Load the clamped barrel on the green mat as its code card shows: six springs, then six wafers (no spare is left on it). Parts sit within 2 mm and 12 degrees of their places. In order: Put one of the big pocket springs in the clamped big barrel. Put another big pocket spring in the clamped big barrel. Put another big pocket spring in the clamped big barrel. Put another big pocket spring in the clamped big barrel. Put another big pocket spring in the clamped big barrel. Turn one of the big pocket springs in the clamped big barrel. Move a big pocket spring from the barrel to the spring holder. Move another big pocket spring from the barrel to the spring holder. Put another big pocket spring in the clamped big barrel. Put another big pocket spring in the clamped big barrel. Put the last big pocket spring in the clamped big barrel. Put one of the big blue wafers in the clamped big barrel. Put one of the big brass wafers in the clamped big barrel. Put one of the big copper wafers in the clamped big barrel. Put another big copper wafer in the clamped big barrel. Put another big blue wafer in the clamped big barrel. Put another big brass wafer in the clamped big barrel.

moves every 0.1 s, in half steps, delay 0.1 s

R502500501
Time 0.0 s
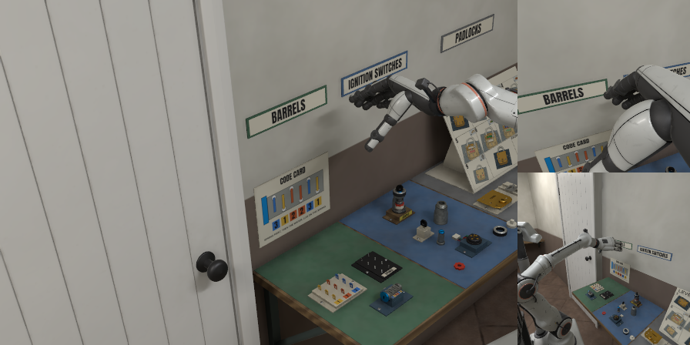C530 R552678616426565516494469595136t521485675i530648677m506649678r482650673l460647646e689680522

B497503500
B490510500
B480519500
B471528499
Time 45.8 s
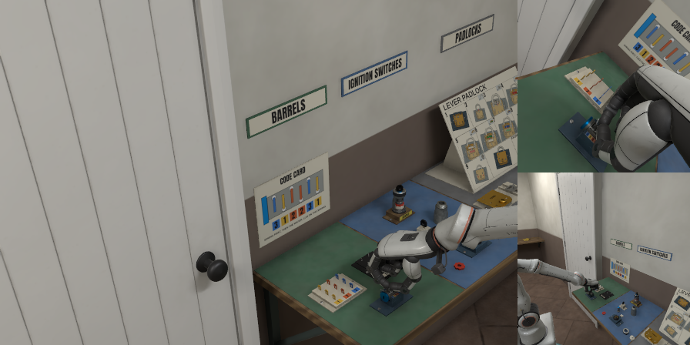C530 R561777578485598510418482554000t524557655i527575657m509562598r486558587l469557579e648673478

Rt500493500i499508499m500500503r500500503l500499503
Rt500495500m499500503r500500503l500500502
Rm499500503r500500503l500500502
Rr500500503
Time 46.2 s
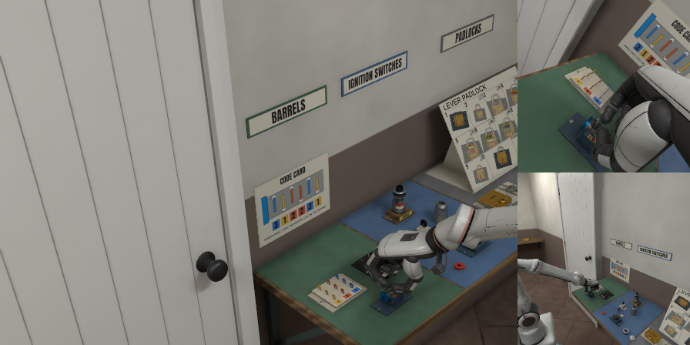C530 R561777578485598510418482554001t524550655i526582656m509562602r486558591l470555583e648673478

Rm500500502r500499502
R502492501
R501478502
R498474512
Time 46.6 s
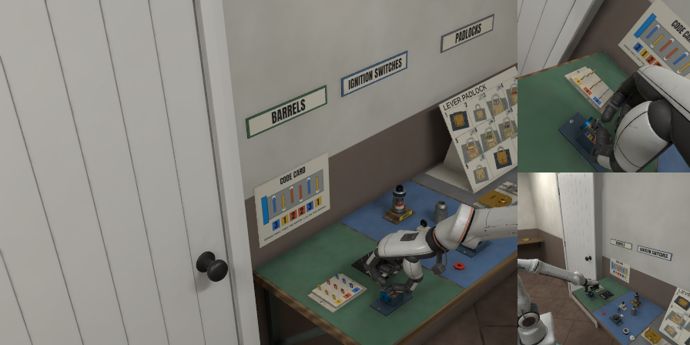C530 R561777578485598510418482554001t524550655i526584656m509562605r486557594l469555584e648673478

R495484530
R491496552
R488504567
R487510579
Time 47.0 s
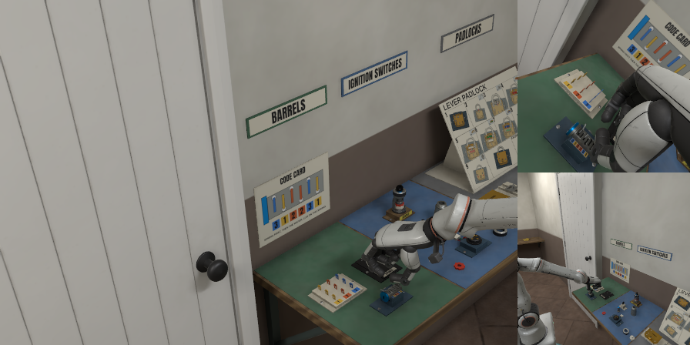C530 R560773584485598510418482554001t524550655i526584656m509562605r486557594l470555584e646673482

R484512587
R485510585
R487508579
R488510569
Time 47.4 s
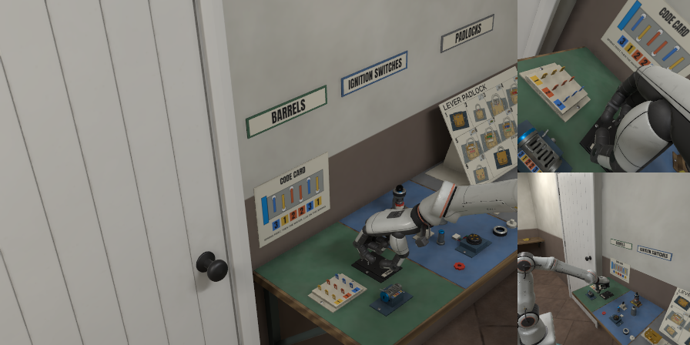C530 R557776602485599509417483554001t524550655i526584656m509562605r486557594l470555584e637674499

R490516555
R492520535
R496520513
R499514502
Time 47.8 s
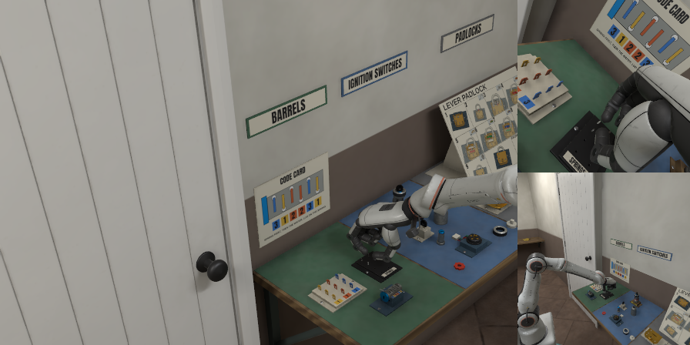C530 R554780615485598509418483554001t524550655i526584656m509562605r486557594l470555584e632677511

R501506496
hold
hold
hold
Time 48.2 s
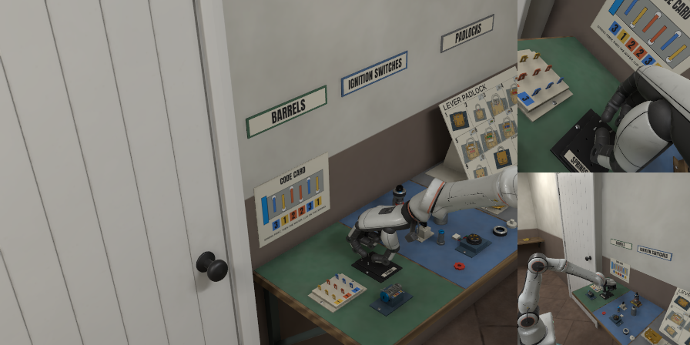C530 R554782615485598510418482554001t524550655i526584656m509562605r486557594l470555584e632677511

R499502498
R497504495
R498506493
R498506493
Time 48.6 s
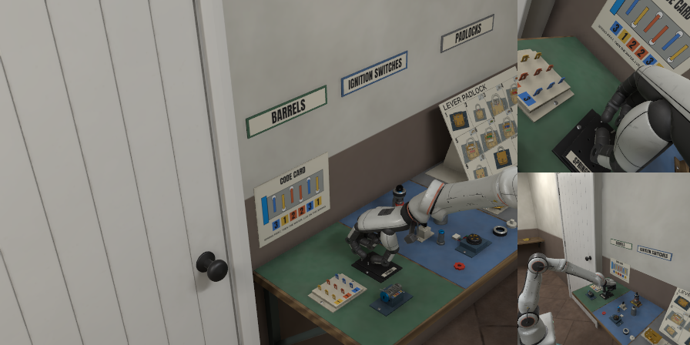C530 R553783615485598510418482554001t524550655i526584656m509562605r486557594l470555584e632678511

R498506493
R498506493
hold
hold
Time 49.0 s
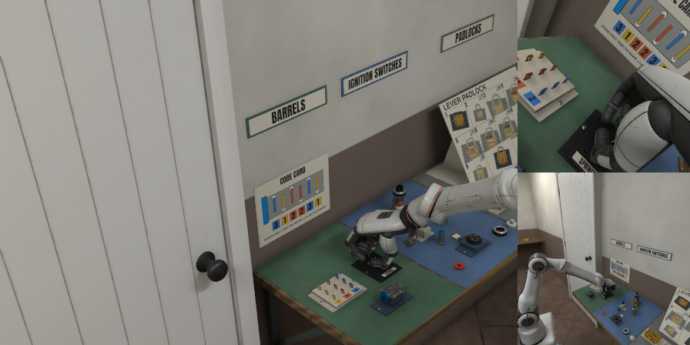C530 R553784614485598510418482554001t524550655i526584656m509562605r486557594l470555584e631678511

R502498499
Rt500505500i500496501
hold
Rt500505500i500495500
Rt500504500i500494499
Rt500503500i501494499
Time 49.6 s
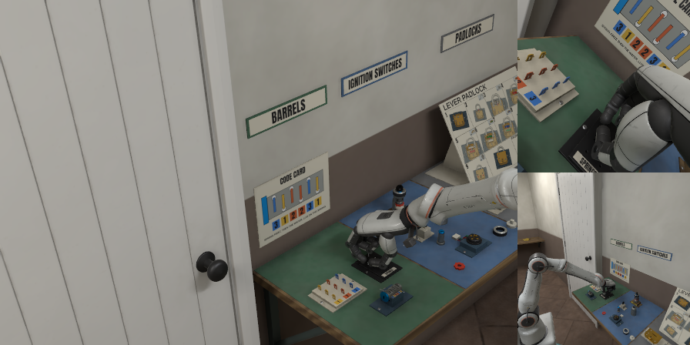C530 R553784614485598510418482554000t524555655i526580657m509562605r486557594l470555584e631678511

Rt500504500i501495500
Rt500501499i500498499r500500499
Rt500502498i500497498m500500497r500501497l501501497
Rm500500495r500500496l501501496
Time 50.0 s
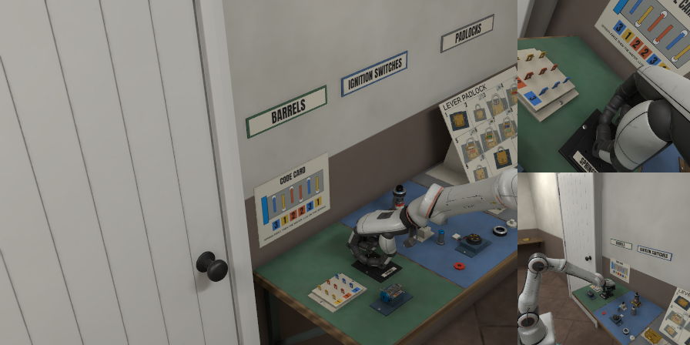C530 R553784614485598510418482554000t524557655i527576657m509562605r486557594l470555584e631678511

Rr500500496
Rm500500496r500501496l500501497
Rm500500497
R502496501m500500497r499501497
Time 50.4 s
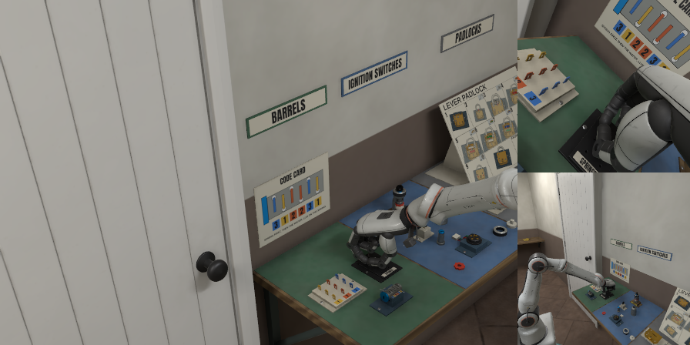C530 R553784614485598510418482554000t524557654i526575656m509562600r486557589l470556580e631678511

Rl500500499
R502494501
R502492501
R502492501
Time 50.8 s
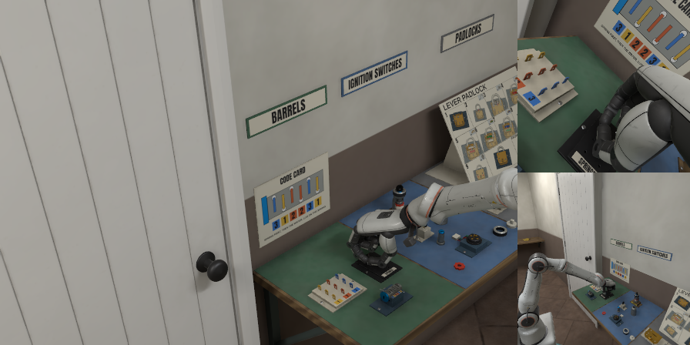C530 R553784614485598510418482554000t524557654i526575656m509562597r486558586l469557578e632678511

R502486499
R502476499l501500500
R502468501
R504466501
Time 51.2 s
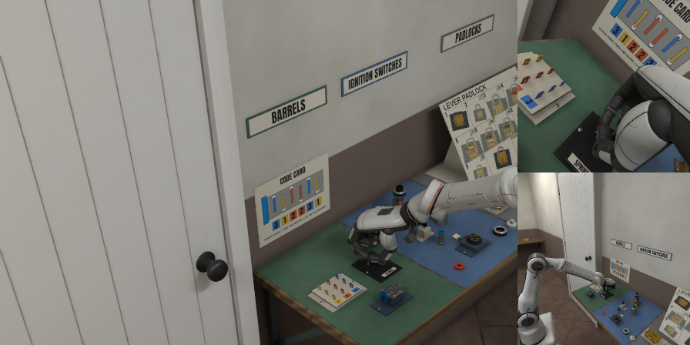C530 R553781614485598511418482554000t524557654i526575656m509562597r486558586l469557578e632677510

R504472501
hold
R501498498
hold
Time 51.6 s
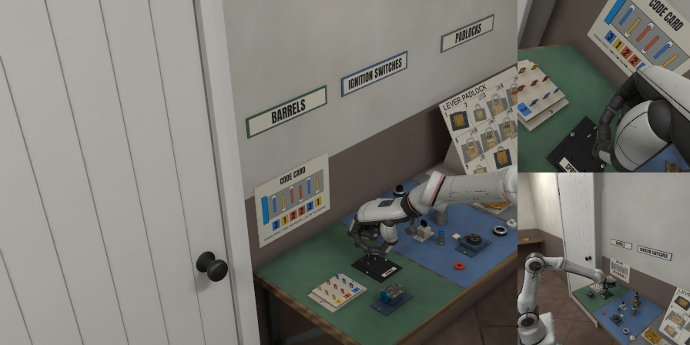C530 R553776614485598511418482554000t524557654i526575656m509562597r486558586l469557578e633677508

hold
R505510504i500499500r500500501
R507522506t501498500i500503500m500500503r500500503l500500502
R505528504t500494500i499507500r500498504l500500504
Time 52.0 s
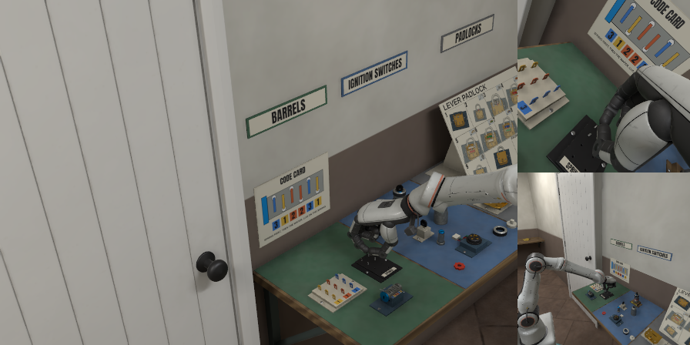C530 R554777615485598510418482554000t524557654i526575657m509562597r486558587l469557578e633677509

R502522501500500500500t500493500i499508500m500500503r500498505
R502512499m500500503r500500503
Rm500500503r500500503l500499502
Rm500500503r500501502
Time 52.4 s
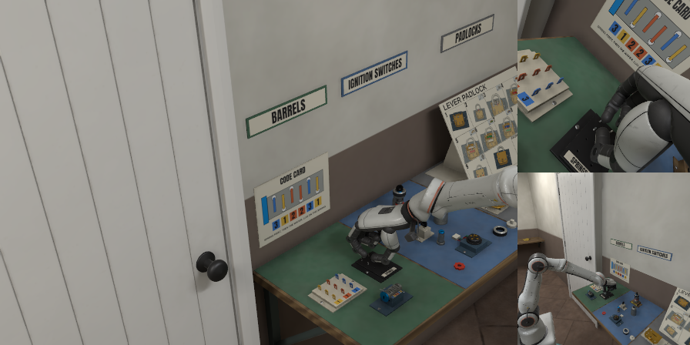C530 R554782615485598510418482554001t524550654i526583657m509562602r486557592l469557582e632678511

Rm499500503l501499501
R501498498l501499501
R499500498m500500502
R497504495
R498506493
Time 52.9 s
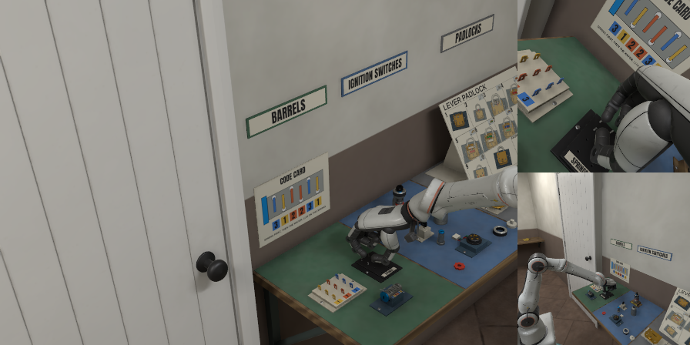C530 R554782615485598510418482554002t524550654i526584657m509561605r486557594l470555584e632678511

R498506493
R498506493
R498506493
R499504496
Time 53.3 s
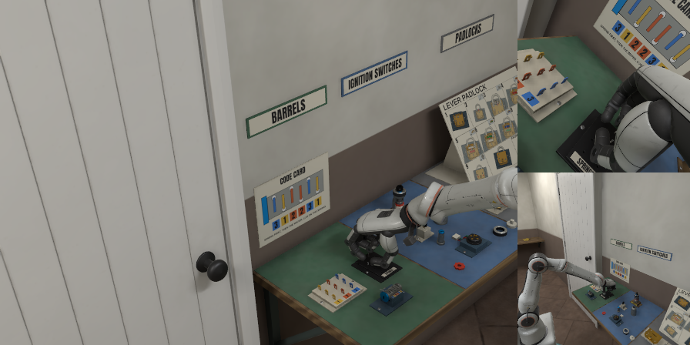C530 R553784614485598510418482554002t524550654i526584657m509561606r486557594l470555584e632678511

hold
hold
Rt500502501i500497500
Rt500505501i500495500
Ri500495500
